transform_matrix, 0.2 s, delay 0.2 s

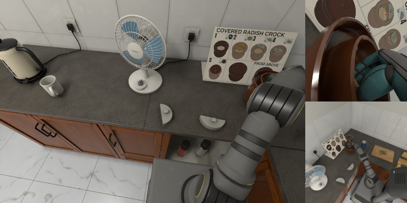R 569 -343 113, 1 -33 -94, 99 -13 6, 20, tips 13 22 104, 18 55 106, 3 54 105. Base. Camera 13 169 643, 59 9 -80, 15 -99 0
matrix: 0.142 0.990 0.012 0.569 0.935 -0.130 -0.329 -0.343 -0.324 0.058 -0.944 0.113; gripper: 0.020; thumb: 0.013 0.022 0.104; index: 0.018 0.055 0.106; middle: 0.003 0.054 0.105
base: 0.000 0.000 0.000

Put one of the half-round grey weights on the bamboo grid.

matrix: 0.142 0.990 0.013 0.569 0.935 -0.130 -0.329 -0.343 -0.324 0.059 -0.944 0.123; thumb: 0.013 0.023 0.105; index: 0.018 0.056 0.105; middle: 0.003 0.055 0.105
